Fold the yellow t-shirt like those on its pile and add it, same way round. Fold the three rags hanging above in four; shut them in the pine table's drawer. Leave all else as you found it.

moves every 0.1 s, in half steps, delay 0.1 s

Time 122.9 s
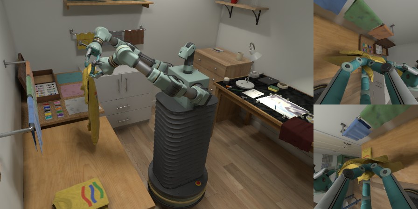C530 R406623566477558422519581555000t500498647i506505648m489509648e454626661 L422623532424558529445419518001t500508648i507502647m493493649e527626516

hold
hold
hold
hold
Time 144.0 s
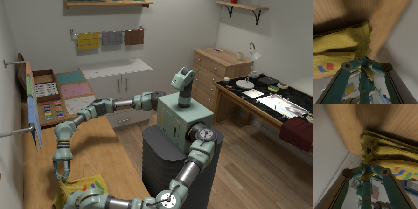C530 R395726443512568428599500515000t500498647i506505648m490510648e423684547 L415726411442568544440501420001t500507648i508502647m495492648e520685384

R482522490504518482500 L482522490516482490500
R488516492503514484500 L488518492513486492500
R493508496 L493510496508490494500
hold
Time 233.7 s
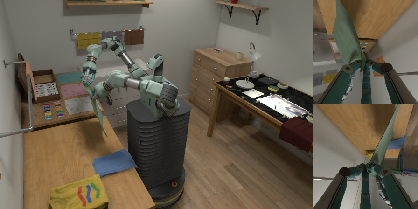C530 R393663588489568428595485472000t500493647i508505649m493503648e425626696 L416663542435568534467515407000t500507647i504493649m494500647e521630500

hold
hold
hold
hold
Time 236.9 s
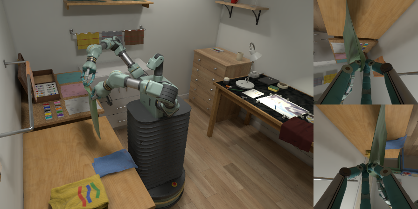C530 R393663588489568428595485472000t500493647i508505649m493503648e425626696 L416663542435568534467515407000t500507647i504493649m494500647e521630500

hold
hold
hold
hold
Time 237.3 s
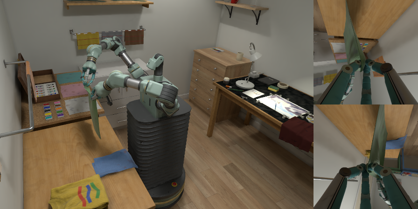C530 R393663588489568428595485472000t500493647i508505649m493503648e425626696 L416663542435568534467515407000t500507647i504493649m494500647e521630500

hold
hold
hold
hold
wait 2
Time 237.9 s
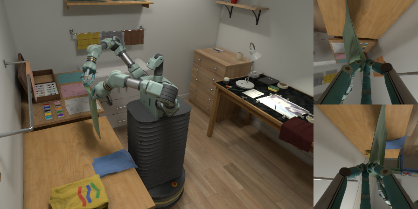C530 R393663588489568428595485472000t500493647i508505649m493503648e425626696 L416663542435568534467515407000t500507647i504493649m494500647e521630500

hold
hold
hold
R502508501500498500500 L502508501498502499500
R501520498501498503500e484514497 L501520498
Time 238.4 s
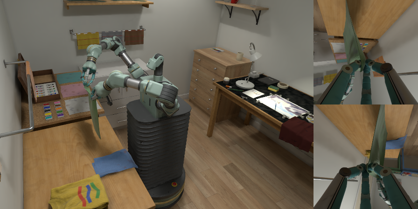C530 R393663588489568428595485472000t500493647i508505649m493503648e425626696 L416663542435568534467515407000t500507647i504493649m494500647e521630499

R497538497501496503500e472524497 L497536495496504499500
R492550493503496505500e463534496 L492548491496504501500
R486556491503496505500e458538493 L487556489494506500500
R480558489504494508500e462536487 L481560487491506501500
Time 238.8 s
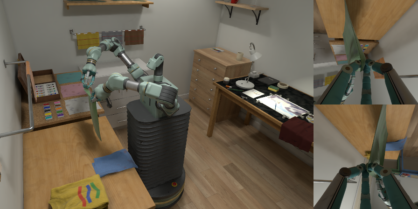C530 R392669587490569428595486473000t500493647i508505649m493503648e420630696 L415669541436569534465513407000t500507647i504493649m494500647e520633498

R477556488504494508500 L475556486491506501500
R471554486503492509500 L471554484491506503500
R468552483501494509500 L468550483491506503500
R466550482501494509500 L466552482491506503500
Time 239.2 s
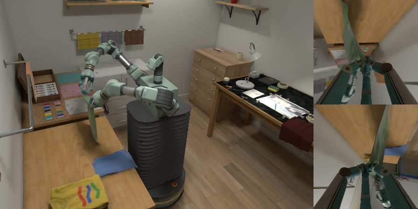C530 R388679584489570429597491477000t500493647i508505649m493503648e416635693 L411679539437570533462509408000t500507647i504493649m494500647e515636496

R464550482502494507500 L464550482493508502500
R463550484502494507500 L464550482493506502500
R462548481502494507500 L463548479493506502500
R462546481502494507500 L463548479493506502500
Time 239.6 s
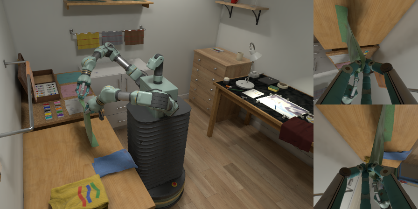C530 R382687581489570429598495480000t500493647i508505649m493503648e411639689 L405687536437570533458505409000t500507647i504493649m494500647e509640495

R460546481502494507500 L463546479493506502500
R460546481502494507500 L461546479495504503500
R460546481502496507500 L461546479495504503500
R460546481502496507500 L461546479493504502500
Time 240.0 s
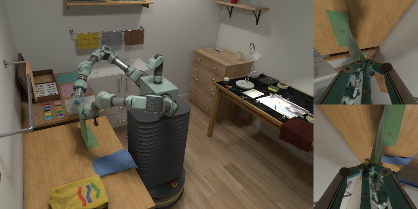C530 R375695578489570430599498483000t500493647i508505649m493503648e406644684 L399695532437571532455502411000t500507647i504493649m494500647e503645494

R460546481502494507500 L461546479492506504500
R460546481504494508500 L461546479491506503500
R460546481504492508500 L461546479491508503500
R460546481503492509500 L460546481491508503500
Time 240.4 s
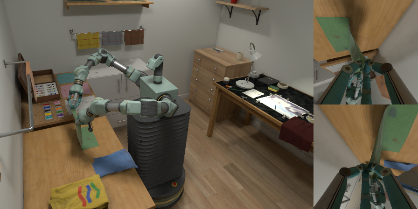C530 R369703574489571430599502486000t500493647i508505649m493503648e402649679 L392703529437571532453498412000t500507647i504493649m494500647e496650494

R460546481503492509500 L461546479491508503500
R462546481503494509500 L463546479491506503500
R462544481503494509500 L463546479491506503500
R462544481503494509500 L463544479491506501500
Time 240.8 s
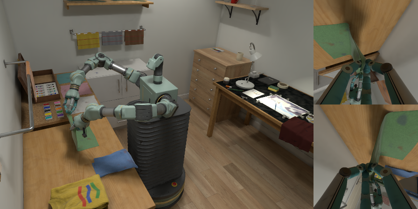C530 R362710571488572431599507491000t500493647i508505649m493503648e399655674 L385710526438572531449493414000t500507647i504493649m494500647e490656494

R465538484502494507500 L468538483493506502500
R473530487503494505500 L473528485
R483516494 L484516491496502501500
R494506498 L493506496497502501500
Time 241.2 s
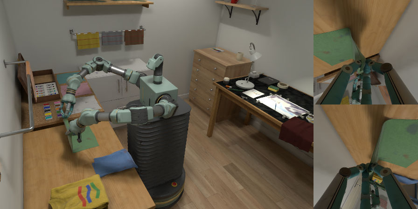C530 R356717568488572432599511494000t500493647i508505649m493503648e396661670 L379717523438573531446489417000t500507647i504493649m494500647e485661495

R499498502499500502500
hold
L504496499
hold
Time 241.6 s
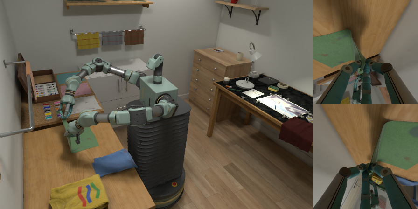C530 R356717568488572432599511495000t500493647i508505649m493503648e396661670 L379718523438572531445488417000t500507647i504493649m494500647e485662495

R503498503
R508498507501500503500 L511498506497500501500
R515502511501498503500 L520500511496502501500
R525506519503496505500 L532504517495504503500
R534510524504494508500 L541510522493506502500
